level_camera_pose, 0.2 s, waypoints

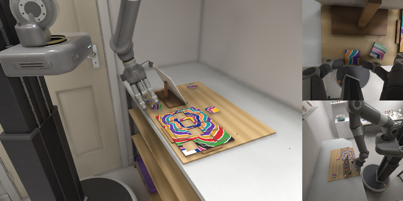R -58 471 899, 28 96 4, 33 -5 -94, 48, tips 0 -36 158, 30 123 159, 0 35 161, -30 121 160. Base. Camera 1369, -2 48 88, 100 4 0
R486618475528596504533495406048t500500500i500500500m500500500r500500500 B500500500

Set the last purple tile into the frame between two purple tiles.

R486620475528596504533495406048i500502498r500503497
